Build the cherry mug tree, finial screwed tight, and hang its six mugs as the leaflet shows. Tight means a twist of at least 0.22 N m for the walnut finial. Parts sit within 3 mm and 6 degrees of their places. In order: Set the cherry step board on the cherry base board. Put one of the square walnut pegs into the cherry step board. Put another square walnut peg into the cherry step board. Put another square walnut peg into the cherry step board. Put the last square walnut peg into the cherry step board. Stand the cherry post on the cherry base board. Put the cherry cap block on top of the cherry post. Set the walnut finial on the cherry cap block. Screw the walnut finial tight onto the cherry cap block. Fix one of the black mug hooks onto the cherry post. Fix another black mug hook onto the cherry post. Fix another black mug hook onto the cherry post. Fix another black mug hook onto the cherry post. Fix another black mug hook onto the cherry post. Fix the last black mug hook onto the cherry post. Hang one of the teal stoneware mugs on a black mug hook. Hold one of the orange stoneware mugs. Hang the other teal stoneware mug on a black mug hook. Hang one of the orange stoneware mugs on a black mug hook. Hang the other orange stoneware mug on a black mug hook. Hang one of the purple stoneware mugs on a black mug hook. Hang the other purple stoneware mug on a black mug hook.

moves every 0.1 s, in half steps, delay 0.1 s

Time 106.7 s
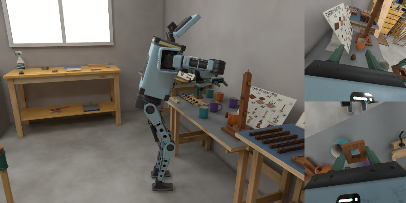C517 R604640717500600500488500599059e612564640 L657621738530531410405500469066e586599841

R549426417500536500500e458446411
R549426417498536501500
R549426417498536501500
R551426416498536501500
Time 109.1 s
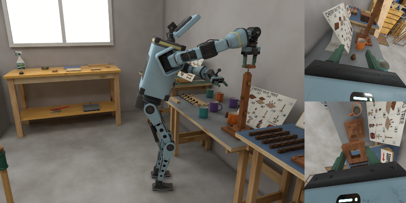C517 R659564624500600500595500530059e587535610 L657621737530531410405500469066e586599841

hold
hold
hold
hold
R501524502500502500500
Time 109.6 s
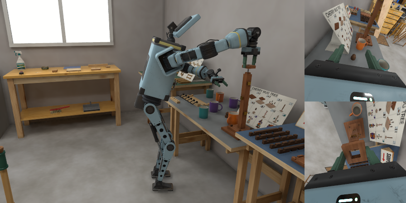C517 R659564624500600500595500530059e587535610 L657621738530531410405500469066e586599841

R499546503
R500540500
R500520500
R500514500
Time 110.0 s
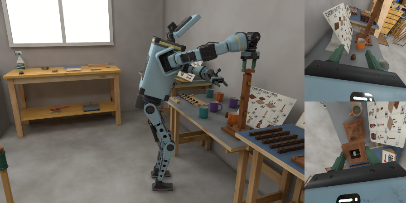C517 R659572625500600500596500529059e586539608 L657621737530531410405500469066e586599841

R500516500
R500516500
R500514500
R500510500
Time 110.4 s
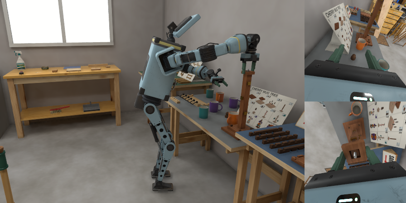C517 R659574625500600500596500529059e586540608 L657621738530531410405501469066e586599841

hold
hold
R502510499500500500517
hold
hold
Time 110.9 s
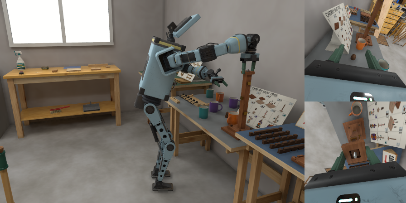C517 R659575625500600500596500529068e586540607 L657621738530531410405500469066e586599841

hold
R498498501
hold
hold
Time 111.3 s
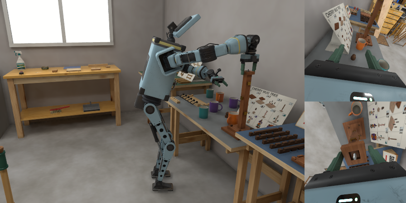C517 R659576625500600500596500529076e586540607 L657621738530531410405500469066e586599841

hold
R500488500
R500472500
R500454500e508476512
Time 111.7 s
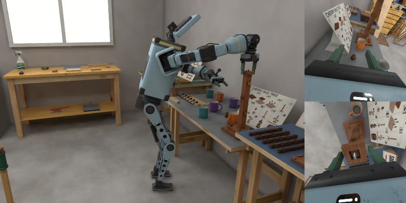C517 R659573625500600500596500529076e586539608 L657621738530531410405500469066e586599841

R502450504e509472515
R507470525e513478518
R513500551500500500490
R518526576
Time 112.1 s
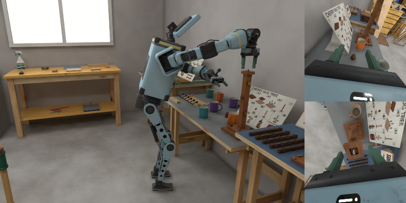C517 R660566630500600500596500529070e589535612 L657621738530531410405501469066e586598841

R518550589
R511574585501494502500
R506594574501486502500e521528512
R503604567500472500500
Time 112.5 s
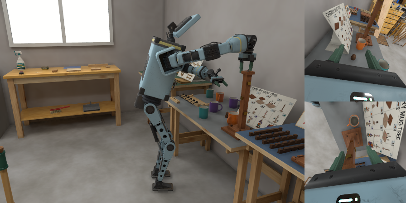C517 R663582648499600499594501534066e594540616 L657621738530531410405500469066e586599841

R501604564502460499500
R499604564502454499500
R500604566502452499500e525540521
R498604567500452500500e526536527
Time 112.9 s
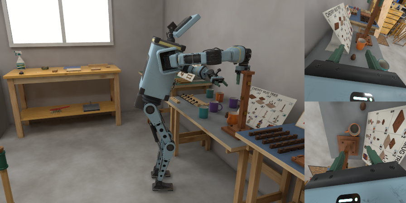C517 R664605663500600500578500563066e599549619 L657621737530531410405500469066e586599841

R498602565500452500500e528538531
R497600568502452499500e528542536
R496602571502454499500e529546542
R497596572501454497500e529544548
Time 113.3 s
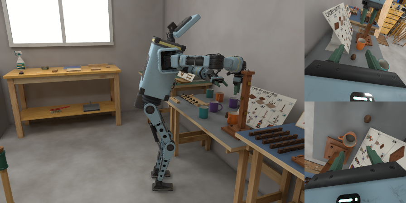C517 R663628678500600500550500587066e606558627 L657621738530531410405501469066e586598841

R493598574500452500500
R492594577500452500500
R494590576501454497500
R493590570502458499500
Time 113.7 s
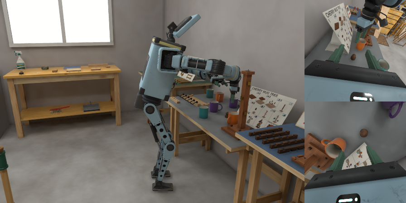C517 R661649695500600500515500599066e612569640 L657621738530531410405500469066e586599841

R493586561502466499500e513546560
R497572537499480498500
R498558514499492498500
R499534503
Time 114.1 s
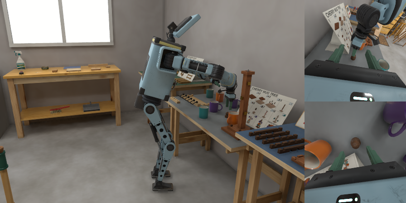C517 R660665704500600500498500600066e613579651 L657621738530531410405500469066e586599841

hold
R500500500
hold
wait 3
R500524500
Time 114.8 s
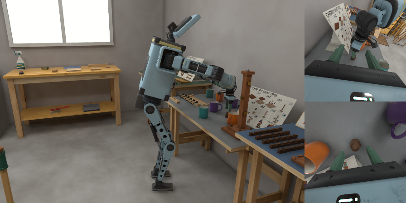C517 R660667704500600500498500600066e613579651 L657621738530531410405500469066e586599841

R500548500501498502500
R498558501
R500552500
R498544501
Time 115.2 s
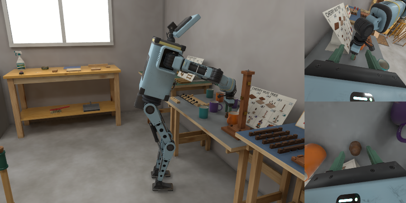C517 R660676704499600500497500600066e612587655 L657621738530531410405500469066e586599841

R500530500
R501514502
hold
R500500500
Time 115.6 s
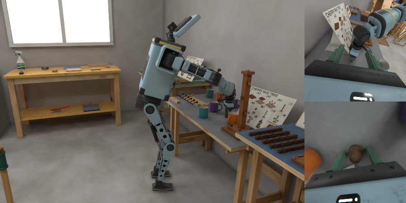C517 R660682704499600500497500600066e611589657 L657621738530531410405500469066e586599841

R499500498500500500460
R500500500500500500460
R500500500500500500460
R500500500500500500460
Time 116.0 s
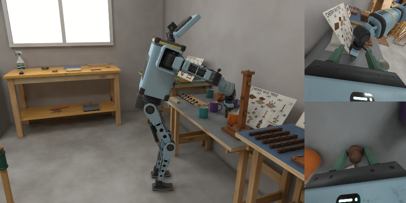C517 R660682704499600500497500600042e611589657 L657621738530531410405500469066e586599841

R500500500500500500490
R500500500500500500490
R500500500500500500490
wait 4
R500484500e504482494
R500462496
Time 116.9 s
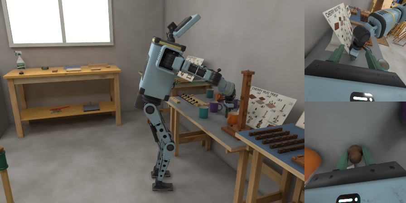C517 R660681704500600500497500600041e612588656 L657621738530531410405500469066e586599841

R501430478500504500500
R499406461500506500500
R501390446500508500500
R500388443501508502500e491430429
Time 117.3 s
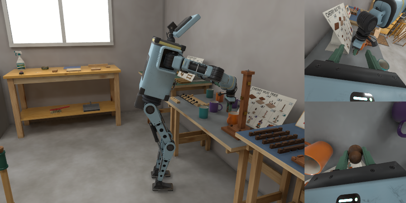C517 R660662696501600500501500600041e611576643 L657621738530531410405500469066e586599841

R500386443501508502500e485430434
R499386441498508501500e480436439
R499386441498508501500e476440445
R497388442499508503500e474446450
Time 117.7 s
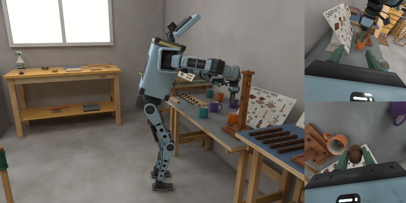C517 R660637683500600500507500600041e607562630 L657621738530531410405500469066e586599841

R501384442501508502500e472446454
R501388440501508502500e471450458
R501386440498508501500e470452465
R499386441498508501500e470454470
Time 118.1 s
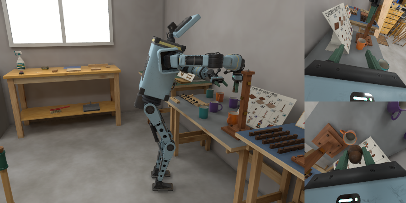C517 R660612670500600500513500599041e601551620 L657621738530531410405500469066e586599841

R501386440500508500500
R501392440500508500500
R501390437498508501500
R500392434498508501500e480460490
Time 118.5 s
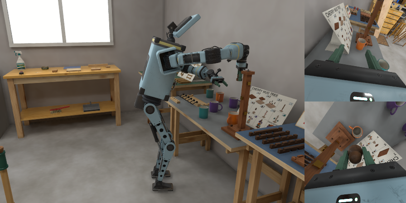C517 R660587657500600500519500598041e595543615 L657621737530531410405500469066e586599841

R501394431500508500500e478460491
R499400428500508500500e482462495
R499416414498508501500e485468496
R500430405498508501500
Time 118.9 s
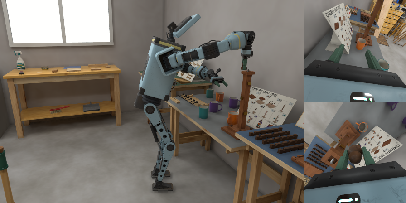C517 R660565640500600500525500597041e590534614 L657621738530531410405501469066e586599841

R498462412500508500500
R499486428500506500500
R500516458
R501534484
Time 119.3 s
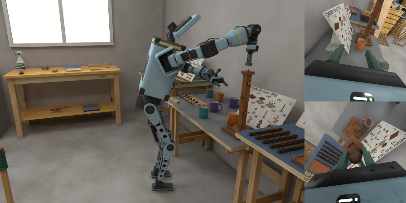C517 R659561625500600501529499596041e588534611 L657621737530531410405500469066e586599841

R501526497
hold
hold
hold
R500502500
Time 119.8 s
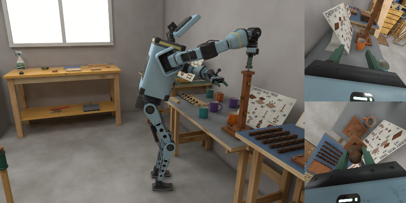C517 R659565624500600500529500596041e588536610 L657621738530531410405500469066e586599841

hold
R500500500
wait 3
R498502501
R498508501
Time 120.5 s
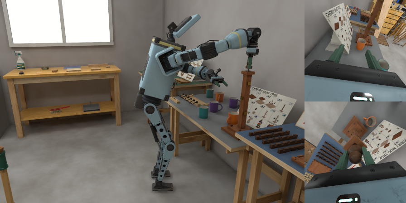C517 R659565625500600500529500596041e587536610 L657621738530531410405500469066e586599841

R498512501
R500518500
R500522500
R500516500
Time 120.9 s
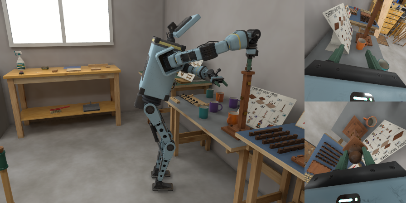C517 R659569625500600500529500596041e587538609 L657621738530531410405500469066e586599841

hold
hold
hold
R502506499500548500500e497494499
R502506499500596500500
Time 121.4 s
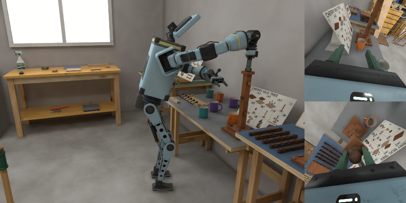C517 R659569625500600500534500594041e587537609 L657621738530531410405500469066e586599841

R500506500501614502500
R502506499501614502500e497500499
R502506499499614503500
R500506500499616503500e498494501
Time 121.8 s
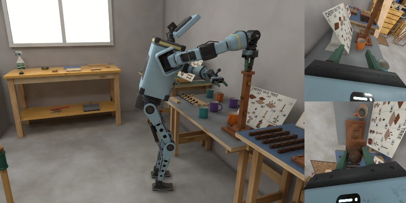C517 R659569625500600501593500538041e587537609 L657621738530531410405500469066e586599841

R500506500501616502500
R500506500501616502500
R500506500499616503500e498494501
R500506500499616503500
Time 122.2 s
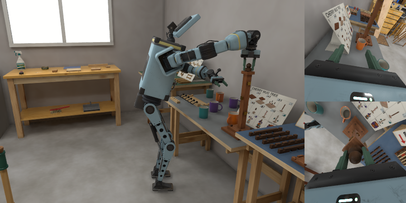C517 R659569625500600501588500453041e586536609 L657621738530531410405500469066e586599841

R500506500501614502500
R500506500501614502500
R500506500501614502500e503496501
R500506500501616502500
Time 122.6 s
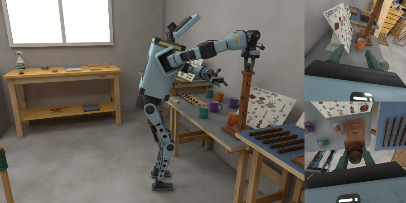C517 R659569625500600500522500402041e586535609 L657621738530531410405500469066e586599841

R500506500501616502500
R500506500501616502500e500494500
R500506500501616502500
R500506500501614502500
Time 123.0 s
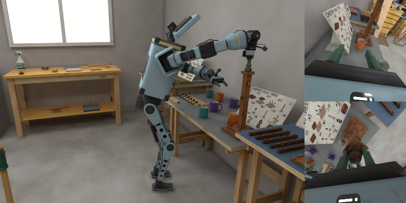C517 R659569624500600500439500420041e585534609 L657621738530531410405500469066e586599841

R500506500501614502500e499494498
R502506499501616502500
R502506499501616502500
R500506500499616503500e500496500
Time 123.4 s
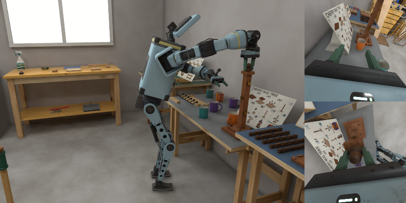C517 R659569624500600501400500494041e585533609 L657621738530531410405501469066e586599841

R500506500499616503500
R500506500501606502500e500496500
R500506500501566502500
R500506500501524502500
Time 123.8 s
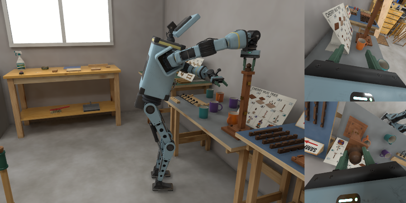C517 R659569624500600500426500567041e585532610 L657621738530531410405500469066e586598841

hold
hold
R500506500501500502510
R500506500501500502509
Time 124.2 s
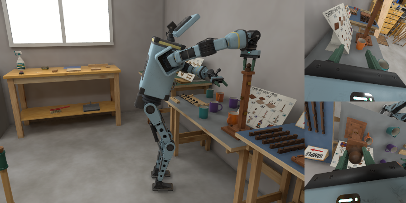C517 R659569625500600500429500570042e585532610 L657621738530531410405500469066e586598841

hold
hold
R498500501500494500500
R500500500500454500500
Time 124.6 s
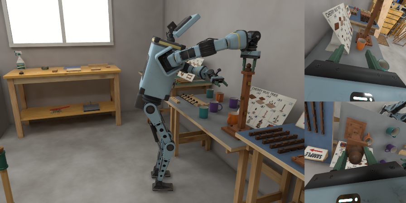C517 R659569625499600501429499570050e585532610 L657621738530531410405501469066e586598841

R500500500499410498500e501500497
R500500500499390498500
R500500500500388500500
R500500500500388500500e504502498
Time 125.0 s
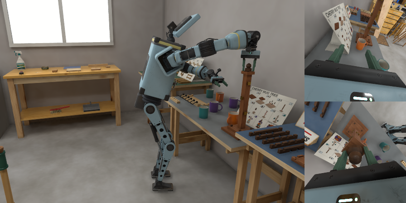C517 R659569625500600500401500511050e585534609 L657621738530531410405500469066e586598841

R502500499502388499500
R500498500502388499500
R500498500500388500500e500502500
R500500500500388500500
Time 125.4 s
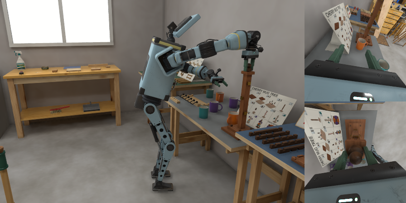C517 R659569625500600501426500433050e586534609 L657621738530531410405501469066e586598841

R500500500500388500500
R500500500500388500500e500502500
R500500500500386500500
R500498500502388499500
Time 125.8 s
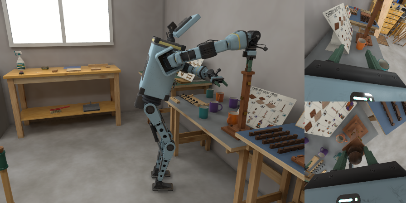C517 R659569625499600500503500400050e586535609 L657621738530531410405500469066e586598841

R500502500502388499500e502502499
R500500500499388498500
R500498500499388498500
R500498500500388500500
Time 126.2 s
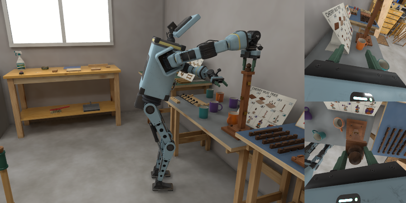C517 R659569625500600500577500436050e586536609 L657621738530531410405500469066e586599841

R500502500500388500500e500500500
R502500499502388499500
R500498500502388499500
R500500500499388498500e502504499
